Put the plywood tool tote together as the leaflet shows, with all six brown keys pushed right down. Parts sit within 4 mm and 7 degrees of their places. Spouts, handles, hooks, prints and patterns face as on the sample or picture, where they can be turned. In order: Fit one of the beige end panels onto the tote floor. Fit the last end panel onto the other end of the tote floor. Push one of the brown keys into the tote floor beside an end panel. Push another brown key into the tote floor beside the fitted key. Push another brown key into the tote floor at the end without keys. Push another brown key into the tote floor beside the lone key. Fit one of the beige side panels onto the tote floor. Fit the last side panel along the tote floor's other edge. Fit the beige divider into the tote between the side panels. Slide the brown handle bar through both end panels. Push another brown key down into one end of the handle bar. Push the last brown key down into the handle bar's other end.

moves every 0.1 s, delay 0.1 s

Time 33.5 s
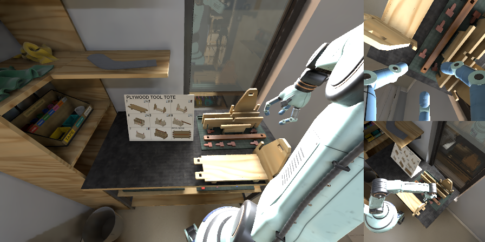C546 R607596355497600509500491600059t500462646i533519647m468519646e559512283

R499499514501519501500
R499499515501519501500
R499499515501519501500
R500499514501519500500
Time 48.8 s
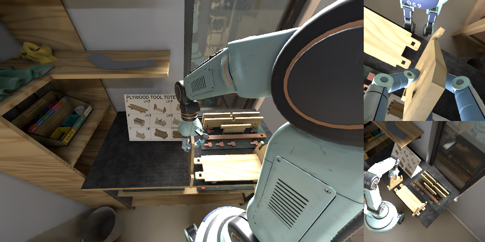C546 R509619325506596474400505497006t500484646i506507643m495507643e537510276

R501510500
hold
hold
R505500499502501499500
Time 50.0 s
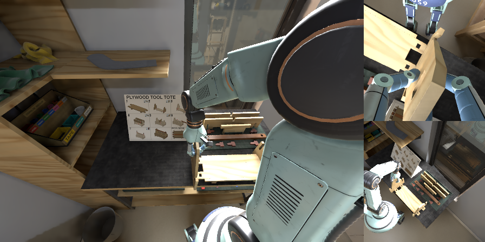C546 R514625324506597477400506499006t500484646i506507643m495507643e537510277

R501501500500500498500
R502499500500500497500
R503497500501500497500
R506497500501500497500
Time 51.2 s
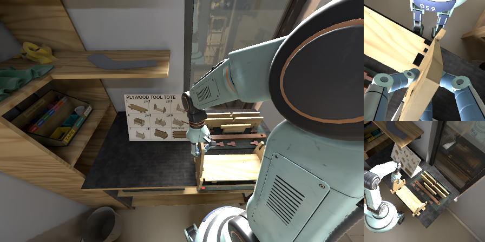C546 R519625324513597477401513499006t500484646i506507643m495507643e537510276

R500499501500500497500
R500498501500500496500
R504498500500500497500
R509499500
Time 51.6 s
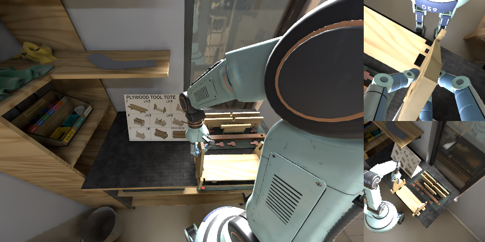C546 R520625325516596477401517499007t500484646i506507643m495507643e537510277

R511499500t500517491m510490491
R510499500500500499500i488490491
R508499500
R506500500m511489491
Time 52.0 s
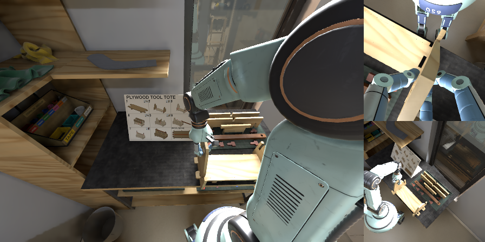C546 R524625325517596477401517499007t500484646i506507643m495508643e538510276

hold
R501499500
R500499500500501500500
hold
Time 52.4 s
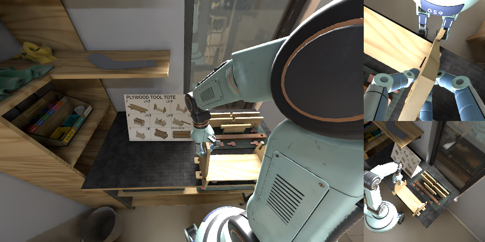C546 R525625325516596477401517500007t500484646i506507643m495507643e538510276

hold
R500498501500502498500
R500497502500504497500
R502498501
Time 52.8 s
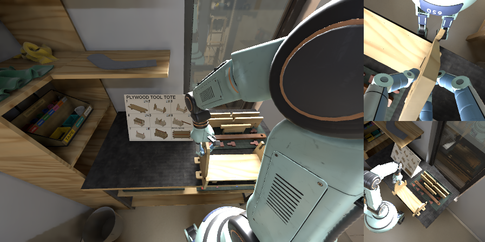C546 R525625325518596476402519503007t500484646i506507643m495507643e538510277

R503500500500501499500
R503500500
hold
hold
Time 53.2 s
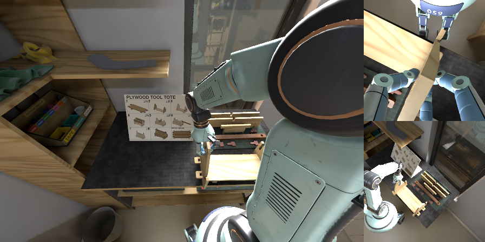C546 R526625325518596476402519504007t500484646i506507643m495507643e538510277

hold
R500500500t500509496i493495496m506494496
Rt500499500i499500500m501500500
Rt500498500i502501500m498501500
Rt500496500i504502500m497502500
Rt500490500i510505501m489505501
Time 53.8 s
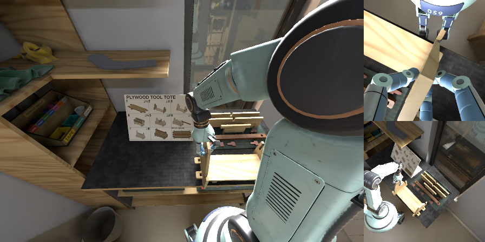C546 R526625325518595476402519504011t500481647i508508644m493509644e538510277

Rt500489499i513506502m485506502
Rt500494499i512505502m487504502
Rt500498500i508503502m491502502
Ri505501501
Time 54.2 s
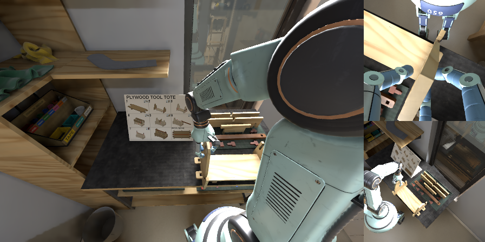C546 R526625325518595476402520504036t500471646i521513645m479514645e538510277

hold
hold
Rm499500500
R500493501
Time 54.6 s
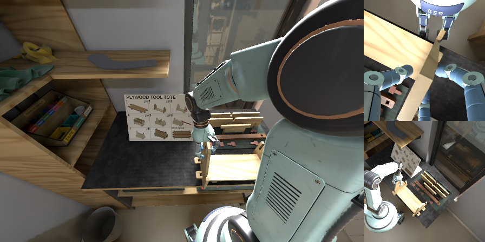C546 R526625325518595476402520504040t500471647i524514646m476514646e538510277

R500482504
R500472507
R500466509
R502463512500500501500
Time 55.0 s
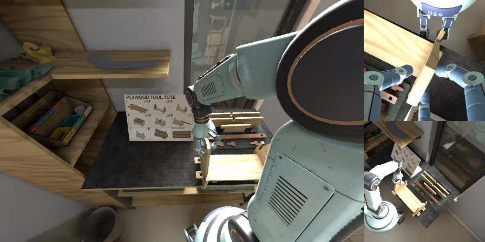C546 R526616327518596476402519504040t500471647i524514646m476514646e539509273

R506464514500498502500
R516473518501495504500
R531489523502492507500
R540504526503490508500
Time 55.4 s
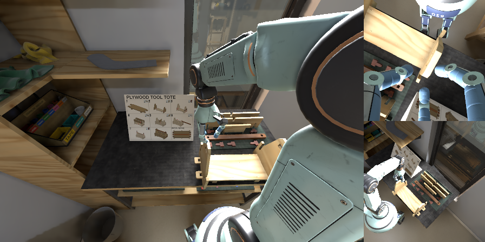C546 R531603334514597479401514499040t500471647i524514646m476514646e542508271

R542518526503490507500
R541527525504491506500
R539531524504492505500
R538534522504492504500
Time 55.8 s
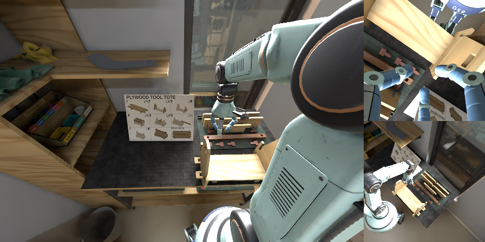C546 R548611345506599484401504486040t500471647i524514646m476514646e544510280

R538535521505492503500
R538536521505493503500
R537537521505493504500
R535540521506492504500
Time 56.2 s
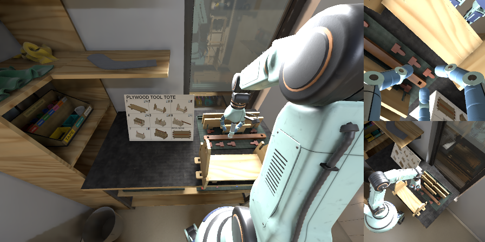C546 R565626355501600491403499475040t500471647i524514646m476514646e550515293

R533541519506492503500
R529542516506492503500
R523542512505493502500
R514537508504495501500
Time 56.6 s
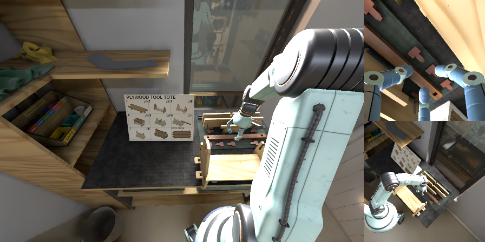C546 R578643363496600498407496463040t500471647i524514646m476514646e559523305

R506528503
R501517500
R500507500
hold
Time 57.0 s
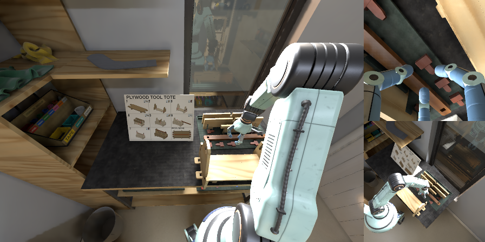C546 R581654364496600500408496461040t500471647i524514646m476514646e561527310

hold
hold
R500511499
R501520499500501501500
R501522499
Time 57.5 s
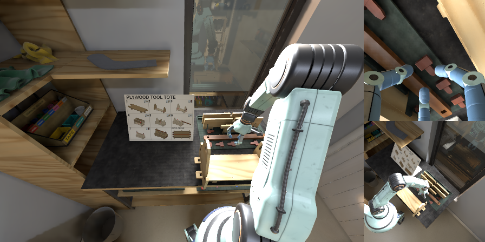C546 R581657364496600500408496461040t500471647i524514646m476514646e562529312

R500518500
R500515500
R500513500
R500508499
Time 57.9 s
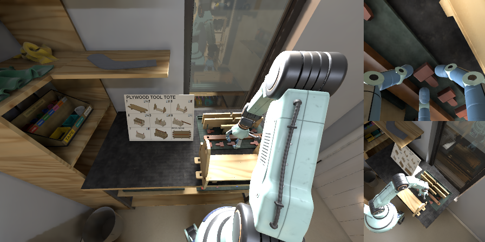C546 R581664364495600500408495461040t500471647i524514646m476514646e564533316

hold
R500501500
hold
Rt500505500i496498500m504498500
hold
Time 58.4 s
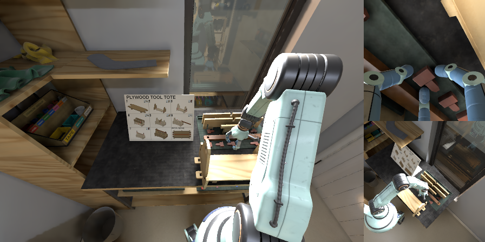C546 R581666364495600501408496461040t500472646i524514646m476514646e564533316

Rt500505500m504498500
R499500500500500500500t500505500i496498500m504498500
Rt500505500i496498500m504498500
Rt500505500i496498500m504498500
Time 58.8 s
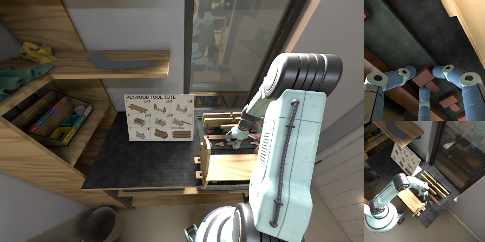C546 R581666364495600501408496461029t500478647i520511646m480511647e563533316

Rt500501500i499499500m501499500
Rt500505497i493496496m507496496
Rt500510495i486492493m514492493
Rt500513494i483491491m517491491
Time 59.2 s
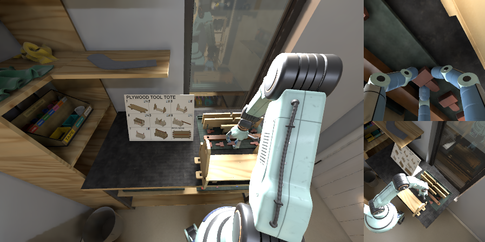C546 R581666364495600501408496461025t500481646i518510646m482511646e563533316

R500499500
R500491500t500511495i486493493m516491492
R498481500500500499500
R491476499499501496500
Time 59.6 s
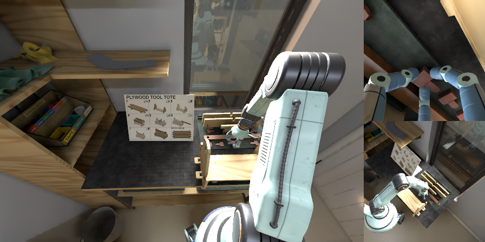C546 R580662364496600501408496461023t500481646i517509646m482511646e562531314

R482473500497502493500
R469472500496502490500
R460472500496502488500
R454474499496502486500
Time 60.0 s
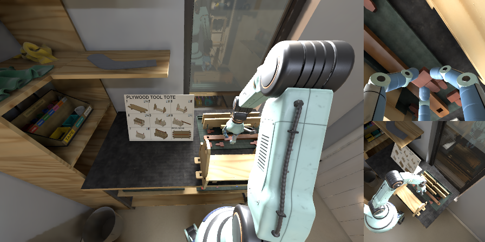C546 R569650364509599496407507464023t500481646i517509646m482511646e551524308

R452476498497502486500i485494493m515490491
R450477498498503485500
R450479497499503485500
R450482496499502484500
